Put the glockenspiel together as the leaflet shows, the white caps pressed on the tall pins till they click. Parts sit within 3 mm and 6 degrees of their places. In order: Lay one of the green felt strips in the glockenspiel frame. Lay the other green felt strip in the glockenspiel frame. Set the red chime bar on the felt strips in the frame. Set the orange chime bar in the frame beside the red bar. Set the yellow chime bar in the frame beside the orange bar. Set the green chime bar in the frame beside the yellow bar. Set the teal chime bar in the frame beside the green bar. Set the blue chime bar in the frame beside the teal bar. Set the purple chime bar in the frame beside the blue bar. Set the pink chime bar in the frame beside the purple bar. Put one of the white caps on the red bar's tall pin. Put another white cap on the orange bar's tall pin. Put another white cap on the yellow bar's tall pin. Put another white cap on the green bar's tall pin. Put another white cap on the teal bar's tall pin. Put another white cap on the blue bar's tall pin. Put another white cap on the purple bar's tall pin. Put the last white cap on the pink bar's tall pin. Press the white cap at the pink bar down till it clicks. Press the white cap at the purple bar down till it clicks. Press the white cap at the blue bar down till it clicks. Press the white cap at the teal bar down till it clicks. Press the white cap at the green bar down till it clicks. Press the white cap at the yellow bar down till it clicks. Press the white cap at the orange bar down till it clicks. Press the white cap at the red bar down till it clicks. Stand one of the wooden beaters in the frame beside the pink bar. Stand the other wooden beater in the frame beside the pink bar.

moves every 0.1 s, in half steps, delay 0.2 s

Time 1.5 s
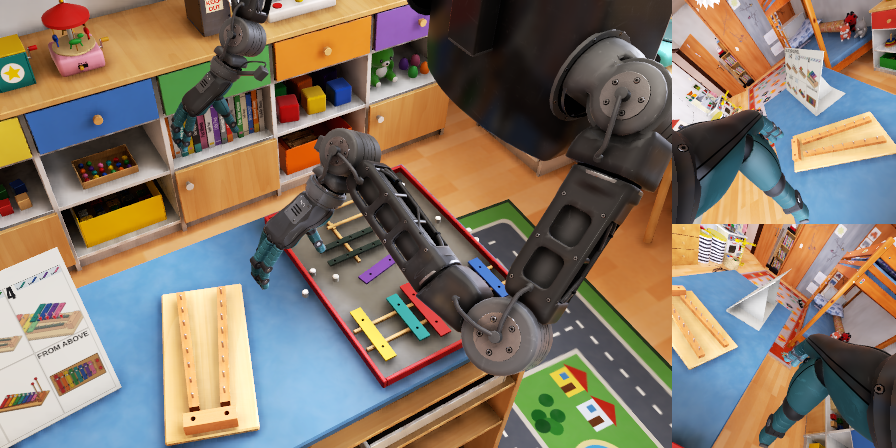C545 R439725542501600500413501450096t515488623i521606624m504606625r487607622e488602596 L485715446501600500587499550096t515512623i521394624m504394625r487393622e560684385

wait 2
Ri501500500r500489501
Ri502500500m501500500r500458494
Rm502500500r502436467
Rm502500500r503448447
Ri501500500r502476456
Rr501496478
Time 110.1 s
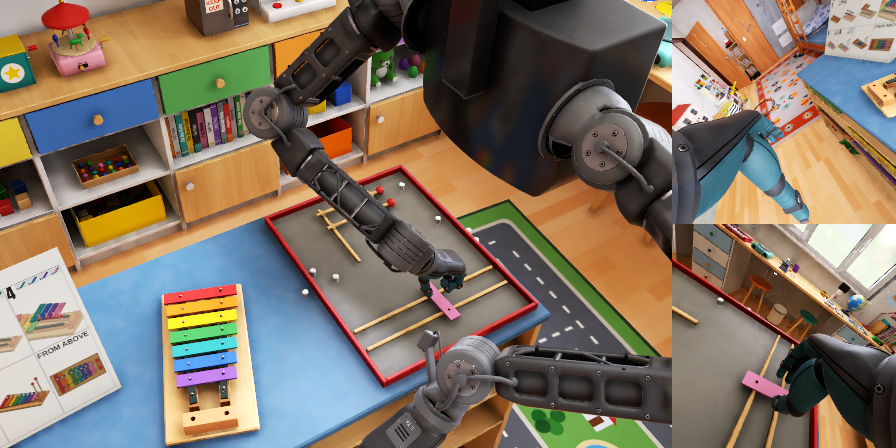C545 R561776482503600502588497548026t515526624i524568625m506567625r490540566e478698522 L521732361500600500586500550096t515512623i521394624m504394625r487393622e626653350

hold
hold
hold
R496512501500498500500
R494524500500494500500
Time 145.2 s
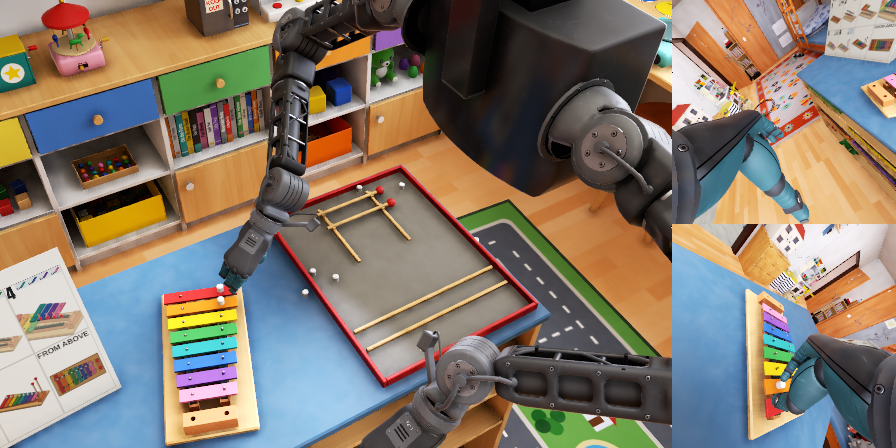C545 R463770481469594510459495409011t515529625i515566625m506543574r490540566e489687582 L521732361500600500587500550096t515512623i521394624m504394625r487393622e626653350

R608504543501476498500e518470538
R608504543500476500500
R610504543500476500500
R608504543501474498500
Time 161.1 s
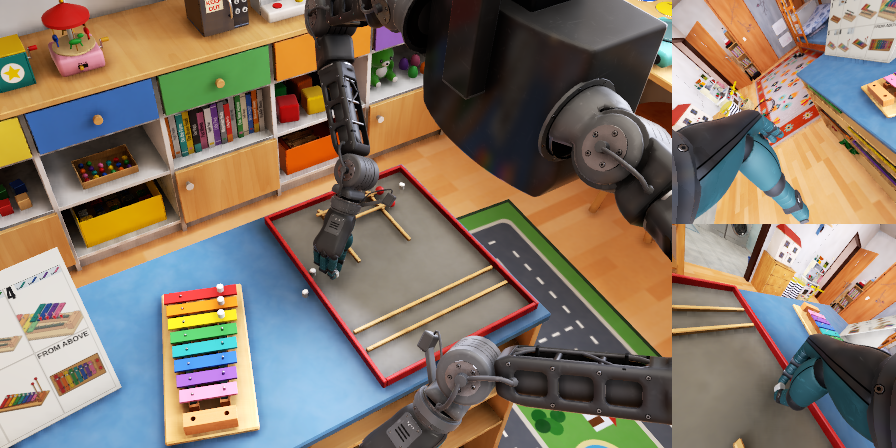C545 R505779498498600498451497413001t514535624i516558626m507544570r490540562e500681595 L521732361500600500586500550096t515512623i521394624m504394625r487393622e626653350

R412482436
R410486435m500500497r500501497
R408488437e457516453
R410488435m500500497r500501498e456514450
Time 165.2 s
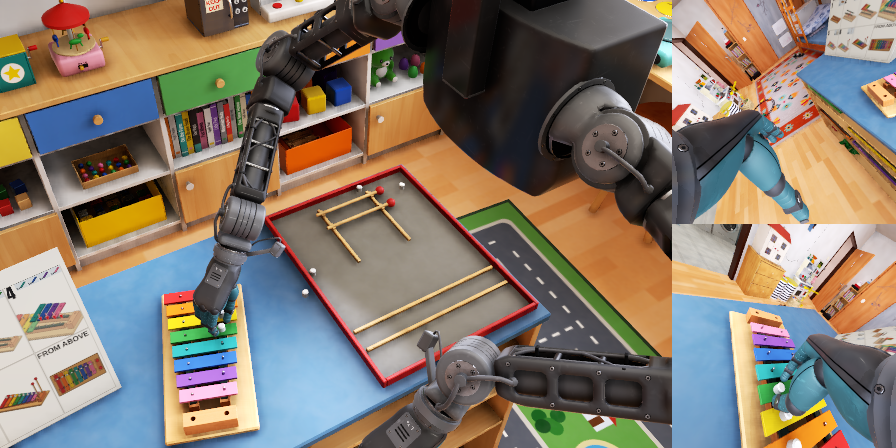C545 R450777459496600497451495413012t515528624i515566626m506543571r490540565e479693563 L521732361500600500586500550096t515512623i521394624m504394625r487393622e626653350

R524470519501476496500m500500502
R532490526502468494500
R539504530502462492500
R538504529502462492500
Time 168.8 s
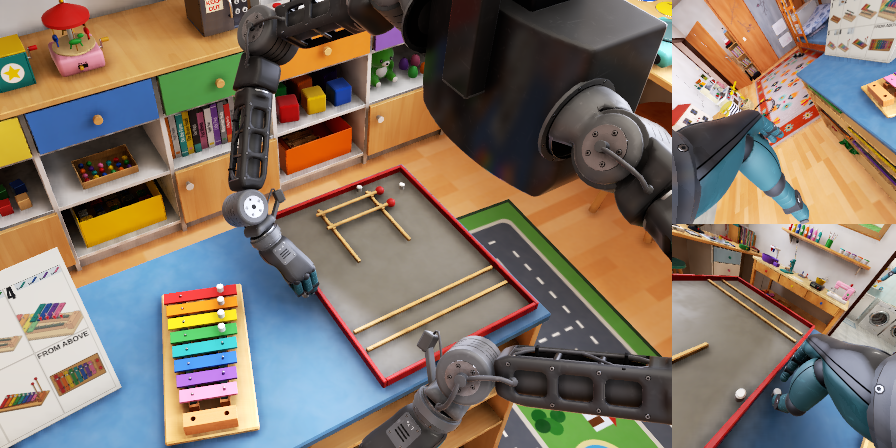C545 R490784490516598512571497429012t515528624i515566626m506543574r490540566e471680566 L521732361500600500586500550096t515512623i521394624m504394625r487393622e626653350

R500512500
R500512500
R500512500
R500510500
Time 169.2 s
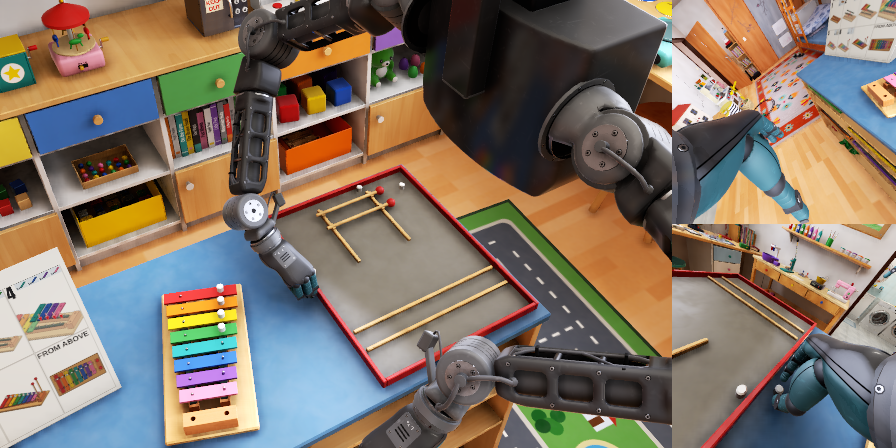C545 R490786490516598512571497429012t515528624i515566626m506543574r490540566e471681565 L521732361500600500586500550096t515512623i521394624m504394625r487393622e626653350

R500508500
hold
hold
hold
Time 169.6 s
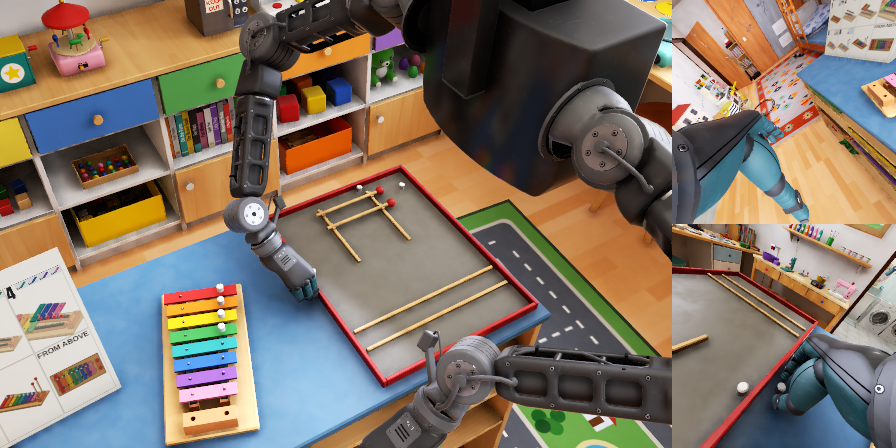C545 R490788490516598512570497429012t515528624i515566626m506543574r490540566e472682564 L521732361500600500586500550096t515512623i521394624m504394625r487393622e626653350

R500498500t500505500i500494500
hold
Ri500493500
Rt500504500i501493500
Rt500504500i501493500
Rt500501500i500496499
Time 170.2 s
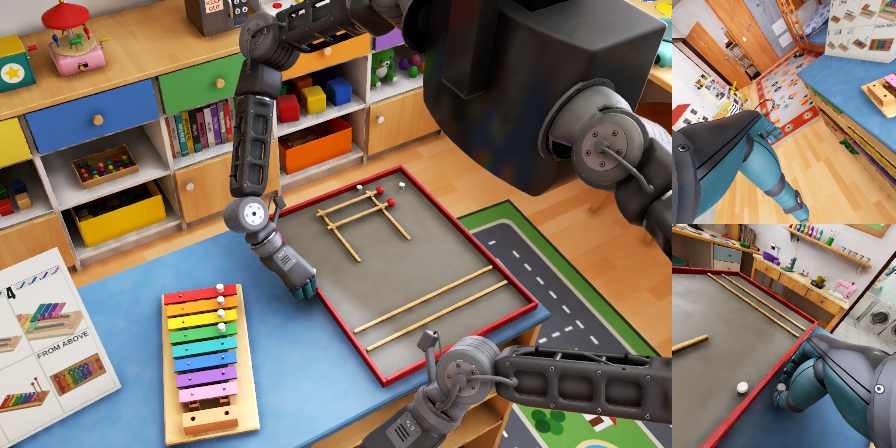C545 R490787490516598512571497429004t515532624i515560626m506543574r490540566e472682564 L521732361500600500586500550096t515512623i521394624m504394625r487393622e626653350

Rt501506498i501493497m500500499r500500499
R500496500t501512496i502488495m500500497r500500497
R499472498t501514495i502488495
R494446492t501515495i502487495m500500497r500500497e488470513
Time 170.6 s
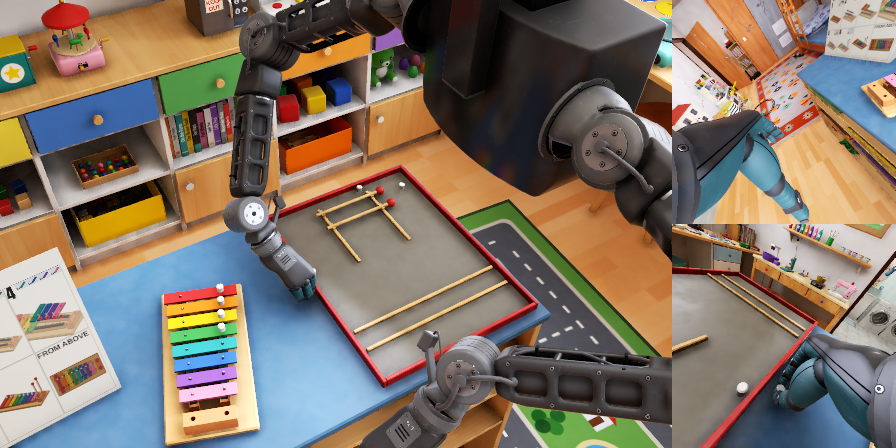C545 R490787490516598512570497429003t515532625i516557626m506543574r490540566e472682564 L521732361500600500586500550096t515512623i521394624m504394625r487393622e626653350

R473442472t501514496m500500497r500500497e481472495
R449454451m500500497e479486471
R434468432t501513496m500500497r500500497e479502448
R427476426e479508436
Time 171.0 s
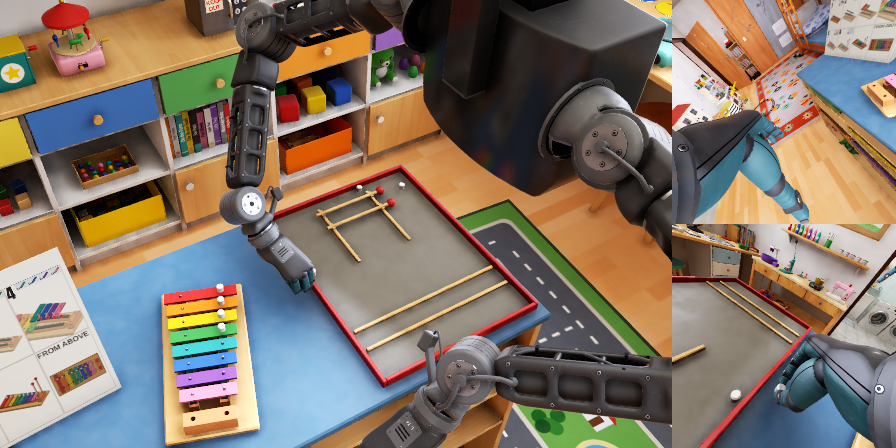C545 R487779487516598512570497429002t515534624i516557626m506544571r490540562e470678565 L521732361500600501586500550096t515512623i521394624m504394625r487393622e626653350

R425482425m500500497r500501497e481510428
R425482425e484510425
R425482425e487508420
R425484425t502513496m500500497r500501498e489506412
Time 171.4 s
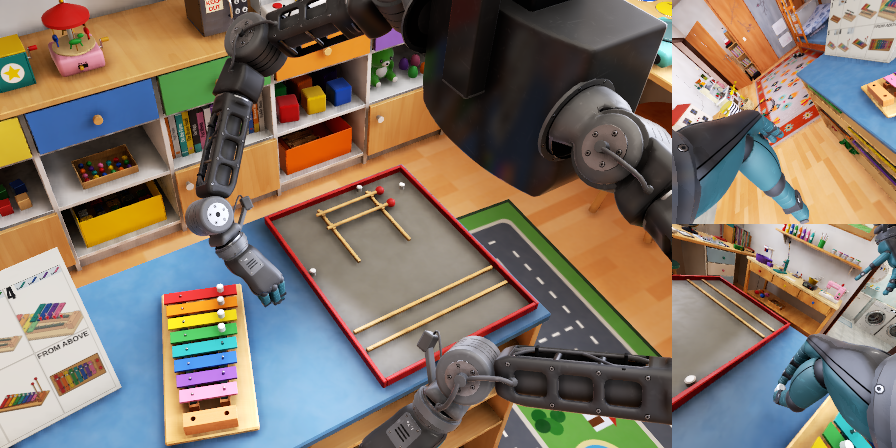C545 R473774473517598512571497429002t515534624i516557626m506544568r490541559e465679553 L521732361500600500586500550096t515512623i521394624m504394625r487393622e626653350

R427486426e495504407
R432490431e501506407
R450508449m500501498r500501499e508510419
R471526471e513514437
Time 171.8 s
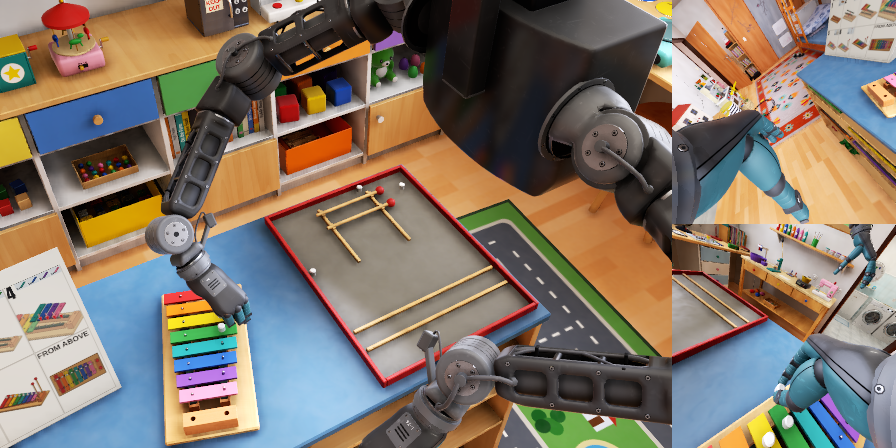C545 R458771457517598512571496429002t515533624i516557626m507544564r490542556e463680535 L521732361500600500586500550096t515512623i521394624m504394625r487393622e626653350

R488524490
hold
hold
hold
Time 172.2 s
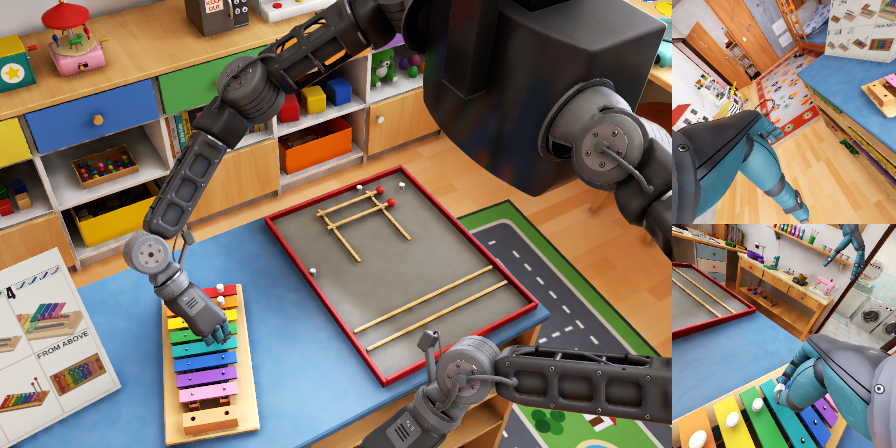C545 R450774450517598512571496429002t515533624i516557626m507545562r490543556e465683522 L521732361500600500586500550096t515512623i521394624m504394625r487393622e626653350

R502502501
R502504501498500501500
R504508501495500503500
R504510501
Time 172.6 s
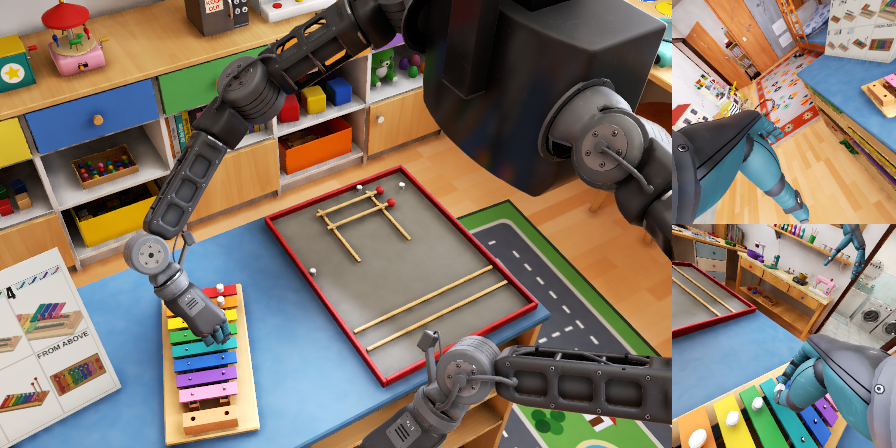C545 R450774450516598512571497429002t515533624i516557626m507545562r490543555e465683522 L521732361500600500586500550096t515512623i521394624m504394625r487393622e626653350

R502510501
R498508499
R498508499
R500506500
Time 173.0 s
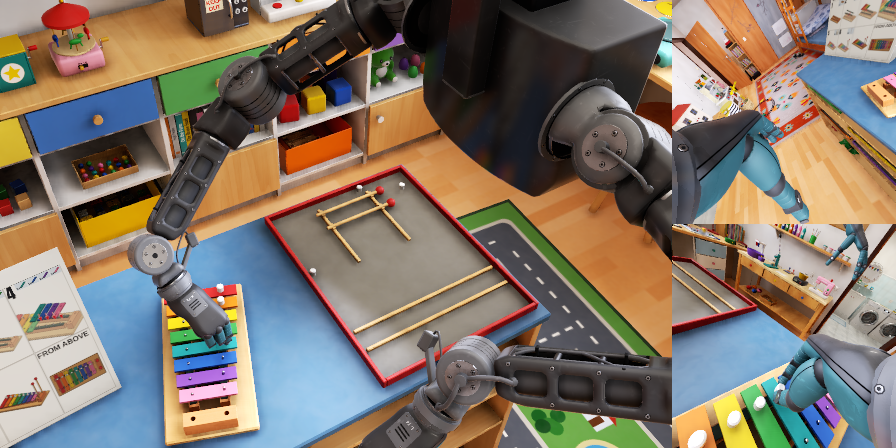C545 R451776450515598510571496429002t515533624i516557626m507545562r490543555e466684523 L521732361500600500586500550096t515512623i521394624m504394625r487393622e626653350

hold
hold
Rt501512496i502489496
Rt501505499i501495499
Rt500499500i500501500
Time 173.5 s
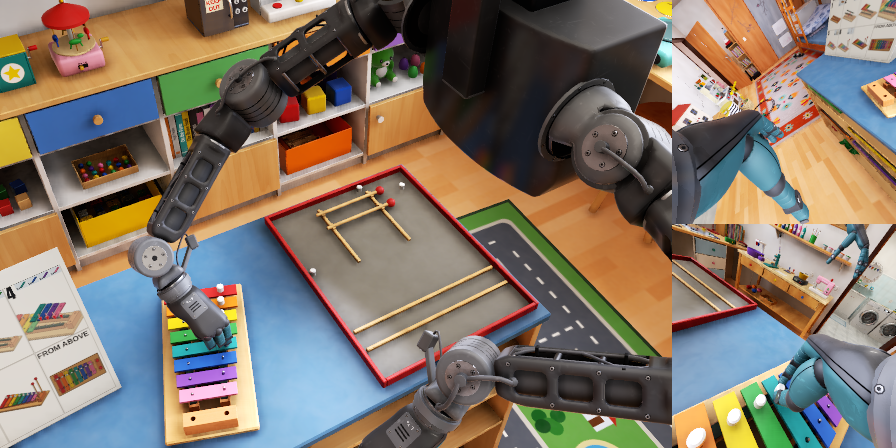C545 R451777450515598510571496429002t515533624i516557626m507545562r490543555e466684522 L521732361500600500586500550096t515512623i521394624m504394625r487393622e626653350

Rt500497500i500503500
Rt500495500i499504500
Rt500494500i499508500m500499504r500498504
Rt500497500i499506500r500499505
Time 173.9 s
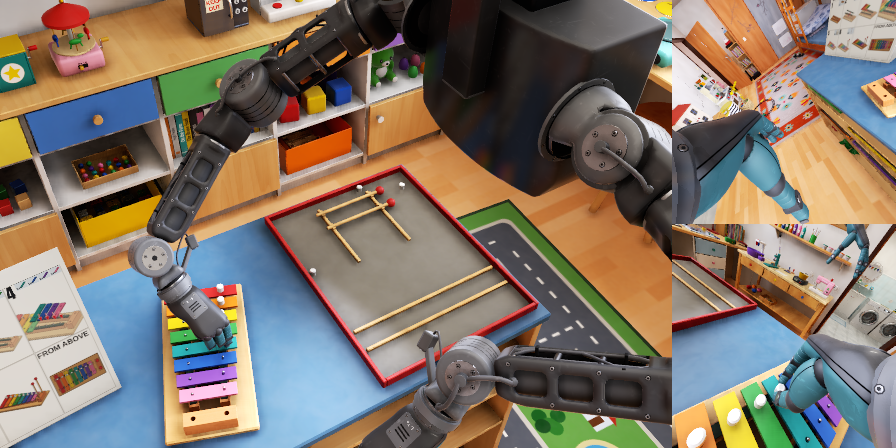C545 R451777450515598510571496429006t515531624i516559626m507545562r490543555e466684522 L521732361500600500586500550096t515512623i521394624m504394625r487393622e626653350

Rm500499508r500499506
Rt500501500m500500505r500499506
Rr500499505
Rm500500502r500499504
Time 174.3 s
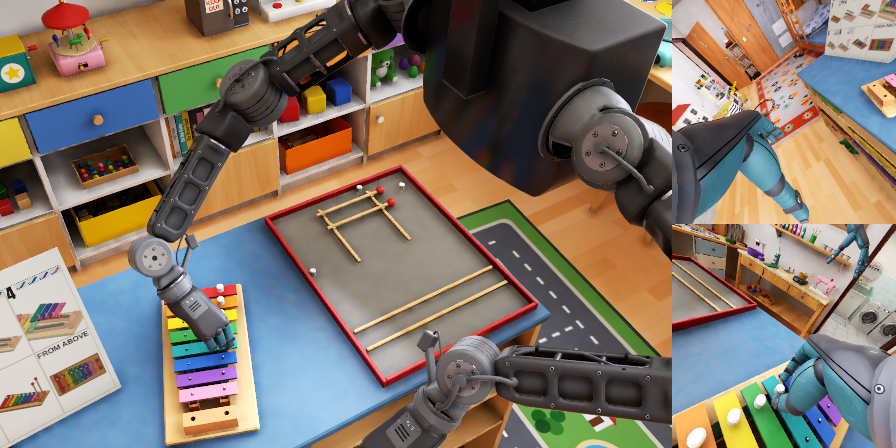C545 R451777450515598510571496429012t515527624i515566626m507544568r490542561e466684522 L521732361500600500586500550096t515512623i521394624m504394625r487393622e626653350

R500496500m500500502
R502490501
R506476508499500502500m499500502
R515462519499502502500m499500502
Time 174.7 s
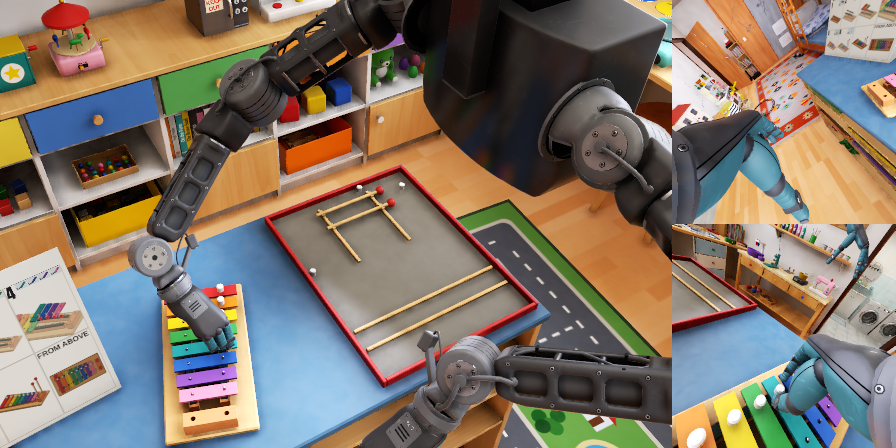C545 R451776450515598510571496429012t515528624i515566626m507544572r490540566e466684523 L521732361500600500586500550096t515512623i521394624m504394625r487393622e626653350

R531468544497506503500
R550486568496510505500m500500502
R564500584496512505500e503478621
R567502585495512505500e511474615
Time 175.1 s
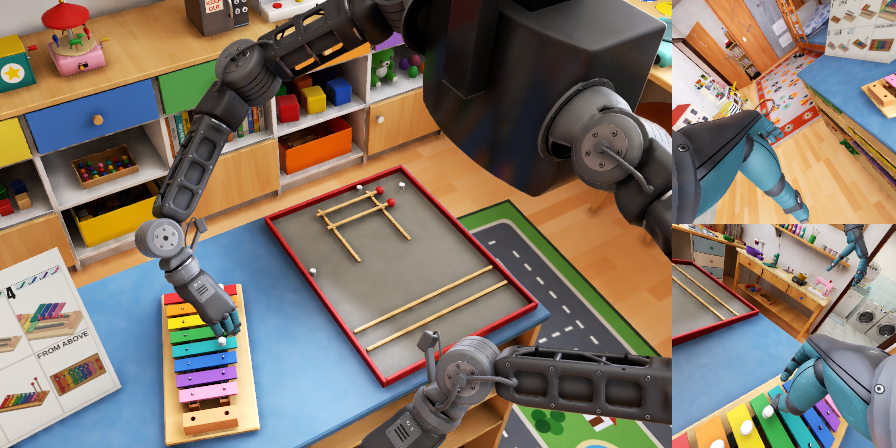C545 R457770458512599508568497427012t515528624i515566626m506543573r490540566e463680540 L521732361500600500586500550096t515512623i521394624m504394625r487393622e626653350

R564502582495512505500e518476607
R566504583495512505500e524476600
R566504583495510505500
R564502582495510505500
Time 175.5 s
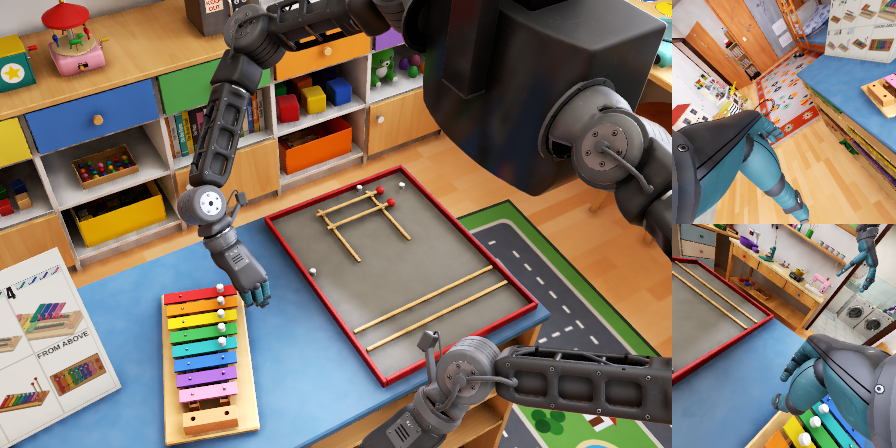C545 R468771473509600504562498422012t515528624i515566626m506543574r490540566e465676558 L521732361500600501586500550096t515512623i521394624m504394625r487393622e626653350

R564502582495512505500
R564504582496512505500
R561510577496510505500
R554516567496508505500
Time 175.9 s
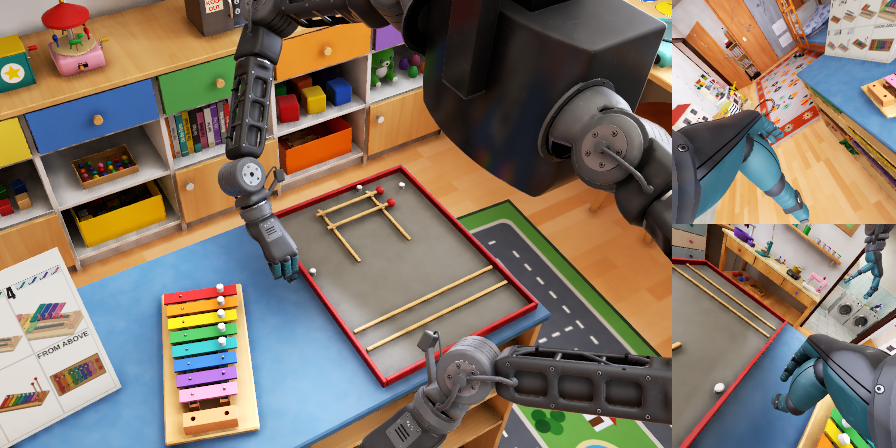C545 R483771492505600499555497416012t515528624i515566626m506543574r490540566e475668581 L521732361500600501586500550096t515512623i521394624m504394625r487393622e626653350

R538528548497506503500
R521538529498504501500
R507530510
hold
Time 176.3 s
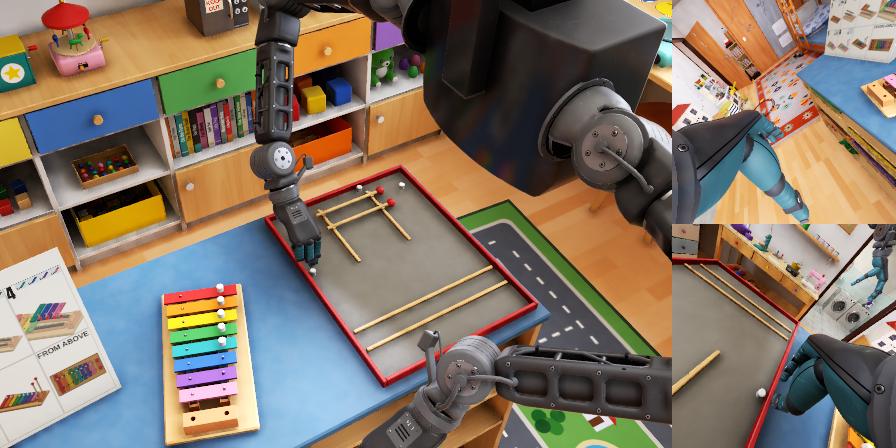C545 R492776503502600497551496414012t515528624i515566626m506543574r490540566e480666588 L521732361500600500586500550096t515512623i521394624m504394625r487393622e626653350

hold
R500500500
hold
R504502499
R506504500
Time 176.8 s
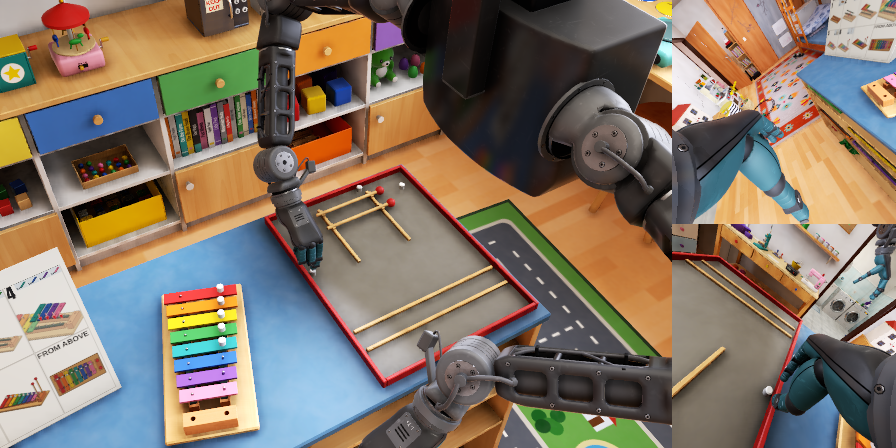C545 R492778503502600497550496414012t515528624i515566626m506543574r490540566e480667587 L521732361500600500586500550096t515512623i521394624m504394625r487393622e626653350

R510506501
R508506500
R504508499
R500510500e494502492
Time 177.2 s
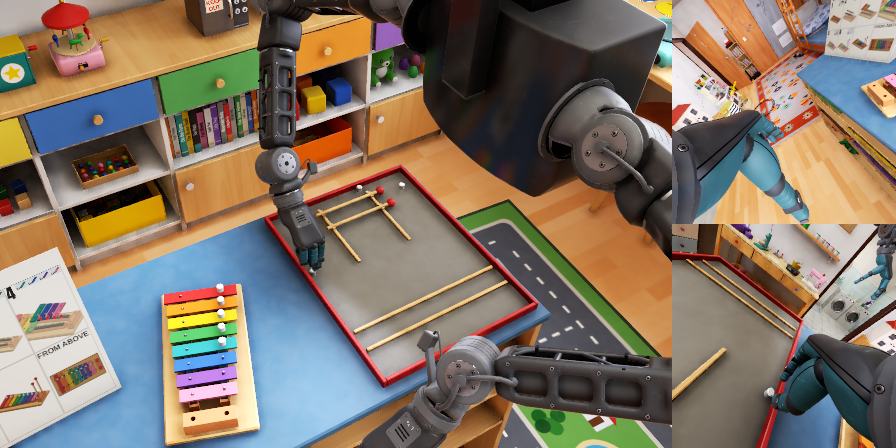C545 R493778503502600497550496414012t515528624i515566626m506543574r490540566e480668587 L521732361500600500586500550096t515512623i521394624m504394625r487393622e626653350

R500512500
R500512500
R502514501
R500512500
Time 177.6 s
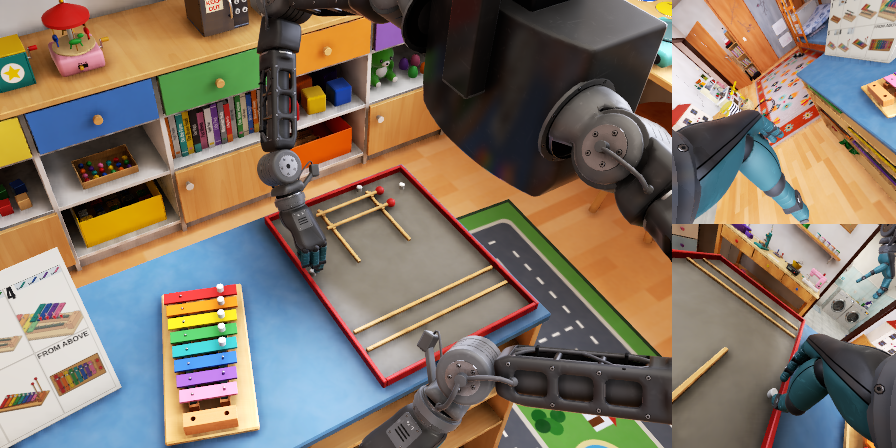C545 R494780503502600497550496414012t515528624i515566626m506543574r490540566e479668586 L521732361500600500586500550096t515512623i521394624m504394625r487393622e626653350

R500512500
R500512500
R500512500
R498512499
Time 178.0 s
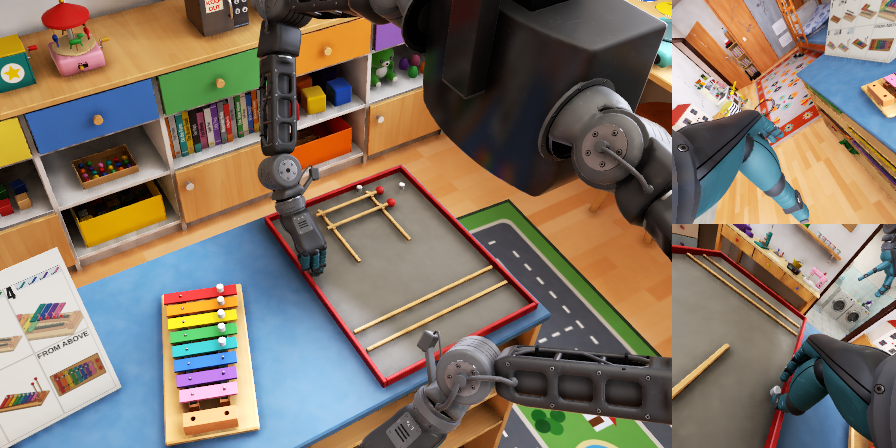C545 R494783503502600497550496414012t515528624i515566626m506543574r490540566e479671585 L521732361500600500586500550096t515512623i521394624m504394625r487393622e626653350

R498512499
R500510500
hold
hold
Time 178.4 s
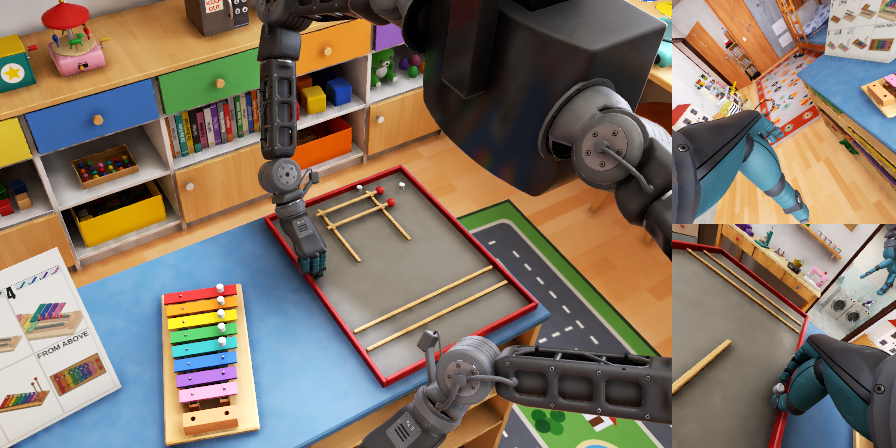C545 R494786503502600497550496414012t515528624i515566626m506543574r490540566e479672584 L521732361500600500586500550096t515512623i521394624m504394625r487393622e626653350

R500500500
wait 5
Rt500505500i501493500
R502498501
Rt500505500i501493500
R500498500t500505500i501493500
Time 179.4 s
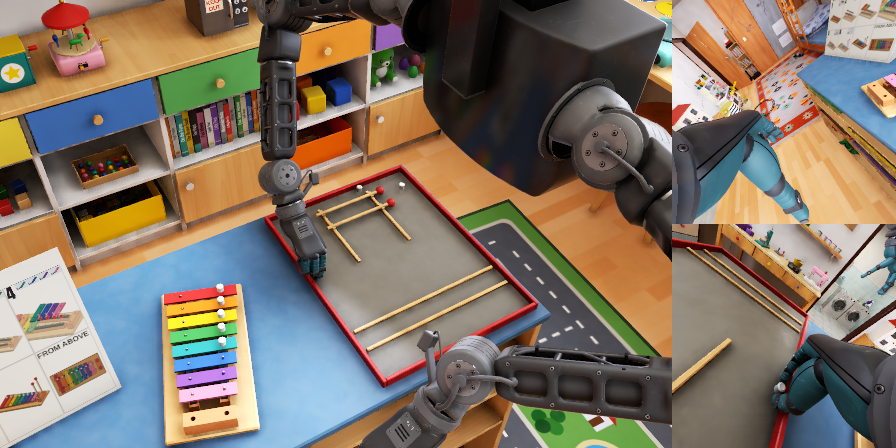C545 R494786503502600497550496414008t515530625i516563626m506543574r490540566e479672584 L521732361500600500586500550096t515512623i521394624m504394625r487393622e626653350

Rt500505500i501493500
Rt500503499i500495498m500500499
Rt501508497i501491496m500500497r500500498
R500496500t502513495i502487494r500500497
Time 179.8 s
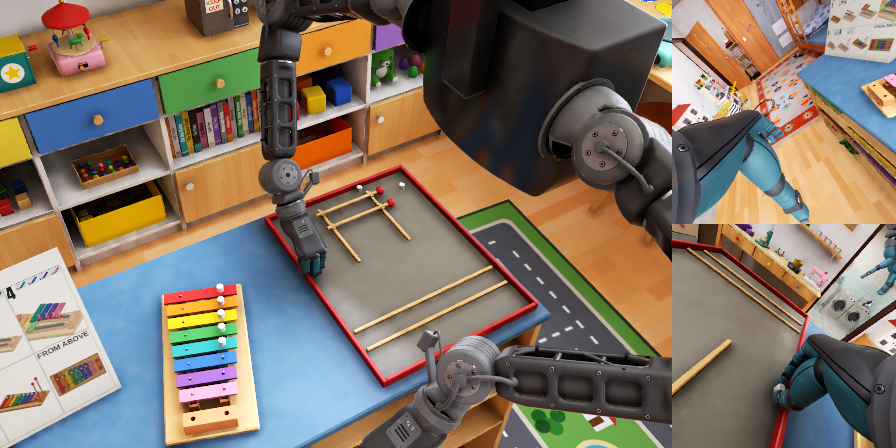C545 R494786503502600497550496414003t515533625i516558627m506543575r490540566e479672584 L521732361500600500586500550096t515512623i521394624m504394625r487393622e626653350

R499470498t501514495i502488495m500500497
R493444490t501515495i502487495m500500497r500500497
R471442463t501514496m500500497r500500497
R453460431m500500497
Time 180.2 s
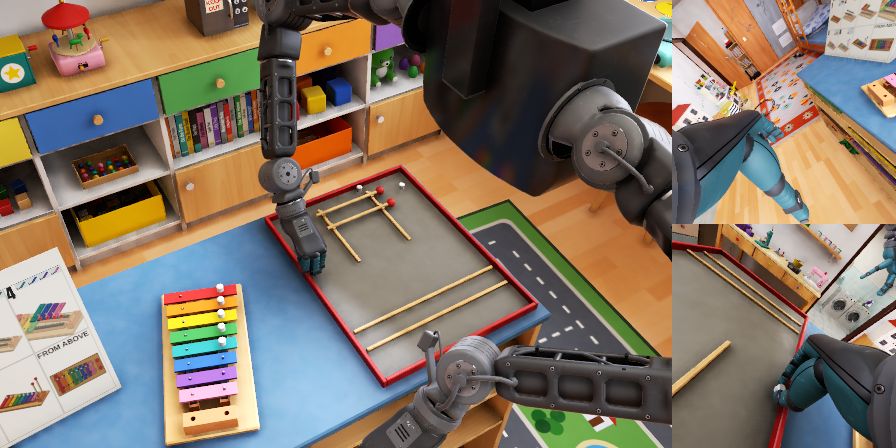C545 R494783503502600497550496414002t515533624i516557625m506544572r490540563e479671585 L521732361500600500586500550096t515512623i521394624m504394625r487393622e626653350

R440476409t502513496m500500497r500500497
R436484403
R435486405m500500497r500501497e462524429
R435488405e463522423
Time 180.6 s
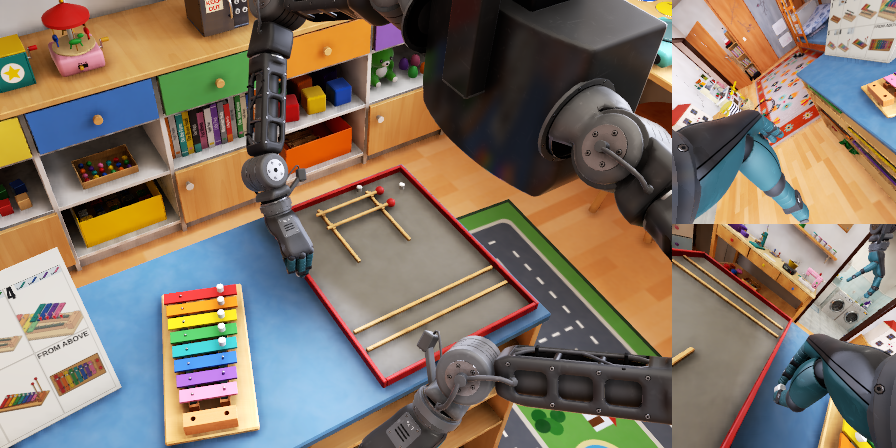C545 R485775491502600497551496414002t515534624i516557625m506544568r490540560e475670581 L521732361500600500586500550096t515512623i521394624m504394625r487393622e626653350

R433488404t502514496m500500497r500501498e468520422
R433488404e473520420
R435488405
R435488405m500501498r500501499
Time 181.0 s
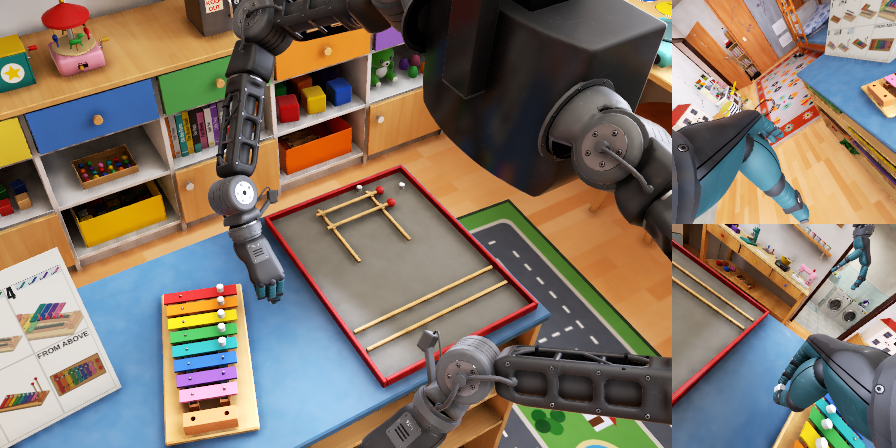C545 R470772469502600497551496414002t515534624i516557625m506544565r490542557e467676561 L521732361500600500586500550096t515512623i521394624m504394625r487393622e626653350

R437490406
R439494412
R456512436
R473528461
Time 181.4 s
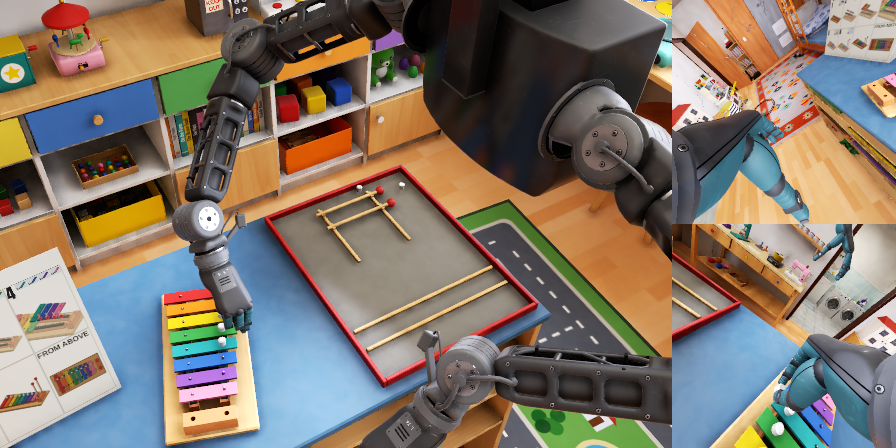C545 R458770452502600497551496414002t515534624i516557625m506545563r490542556e464680547 L521732361500600500586500550096t515512623i521394624m504394625r487393622e626653350

R492526485
hold
hold
hold
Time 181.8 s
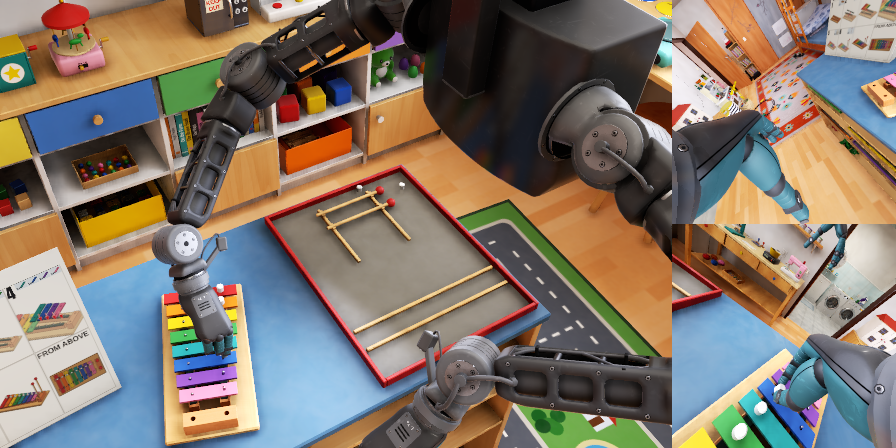C545 R452774442502600497551496414002t515534624i516557625m506545563r490543556e465684535 L521732361500600500586500550096t515512623i521394624m504394625r487393622e626653350

R500500500
R500504500499500504500
R500508500496500507500e497496503
R502510501e499498502
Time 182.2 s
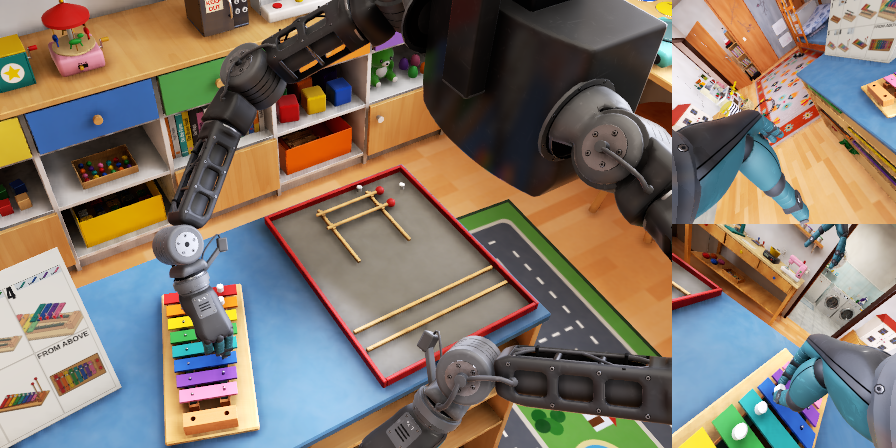C545 R452774442501600497551497414002t515534624i516557625m506545563r490543556e465684535 L521732361500600500586500550096t515512623i521394624m504394625r487393622e626653350

R500508500
R500508500
R500508500
hold
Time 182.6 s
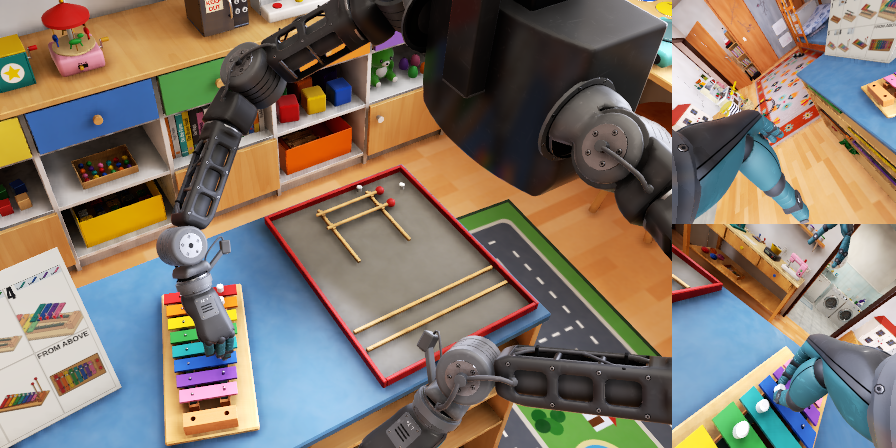C545 R452776442499600495551496414002t515534624i516557625m506545563r490543556e465684536 L521732361500600500586500550096t515512623i521394624m504394625r487393622e626653350

hold
hold
hold
hold
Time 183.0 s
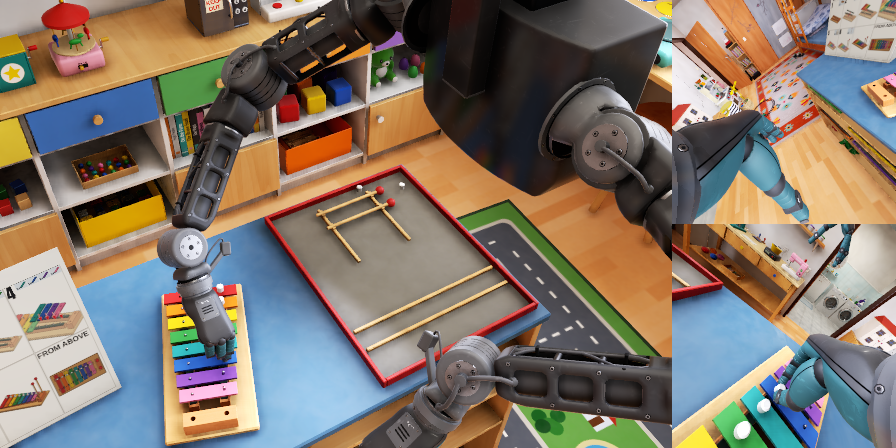C545 R452776442499600495551496414002t515534624i516557625m506545563r490543556e466684535 L521732361500600500586500550096t515512623i521394624m504394625r487393622e626653350

hold
R498502501
hold
hold
hold
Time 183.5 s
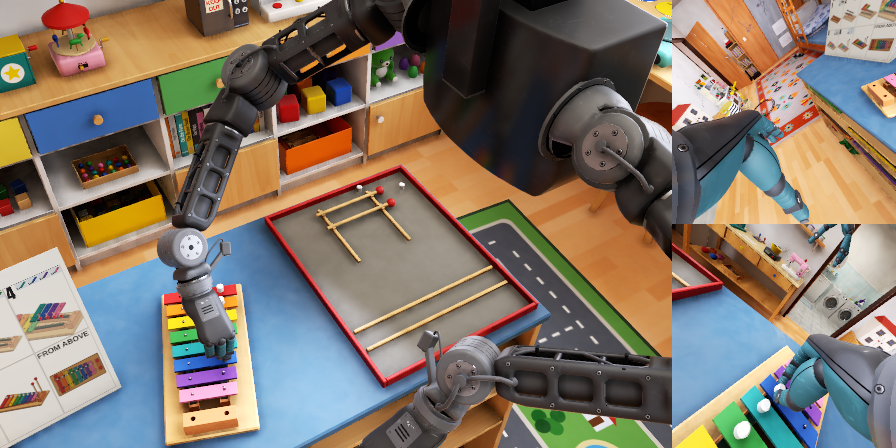C545 R452777442499600495551496414002t515534624i516557625m506545563r490543556e466684535 L521732361500600500586500550096t515512623i521394624m504394625r487393622e626653350

Rt501507498i501493498
Rt500499500i500499500
Rt500498500i500502500
Rt500496500i500504500
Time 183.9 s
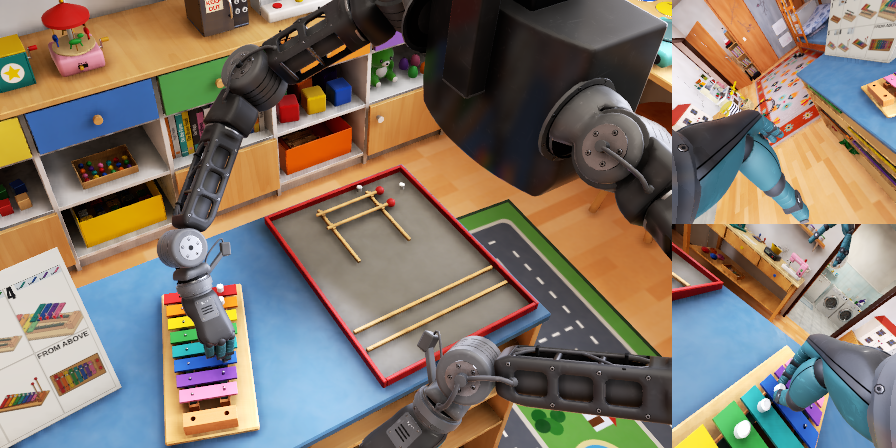C545 R452777442499600495551496414002t515534624i516558626m506545563r490543556e466684535 L521732361500600500586500550096t515512623i521394624m504394625r487393622e626653350

Rt500494500i499507499m500500502r500499502
Rt500496500i499507499m500497504r500499505
Ri499504500m500500505r500498508
Ri500501500m500498506
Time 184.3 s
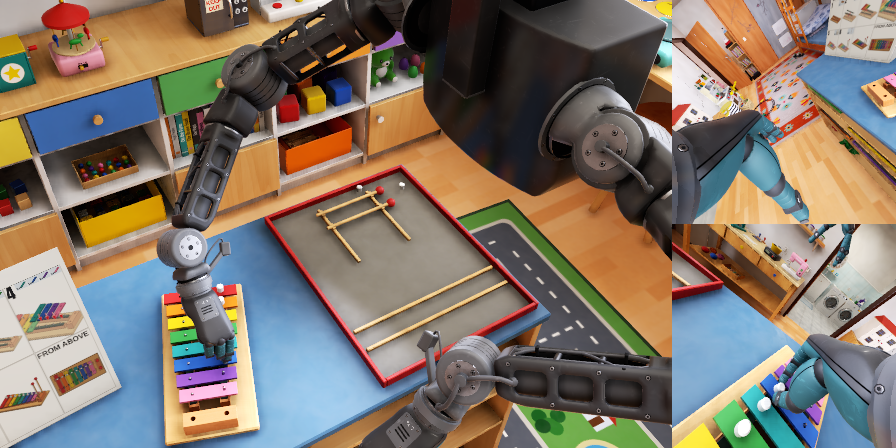C545 R452777442499600495551497414010t515529624i515563625m506545563r490542557e466684535 L521732361500600500586500550096t515512623i521394624m504394625r487393622e626653350

Rm500500507r500499505
R500498500
R500496500i500499500m500501504r500500502
R500492500
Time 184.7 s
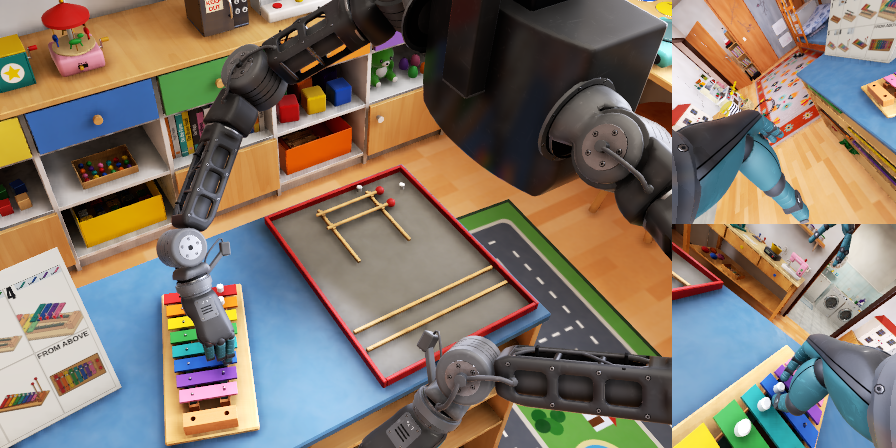C545 R452777442499600495551497414011t515528624i515566625m506543570r490540564e466684535 L521732361500600500586500550096t515512623i521394624m504394625r487393622e626653350

R506482508
R517464521500496500500
R533464545502492501500
R550480572502488499500
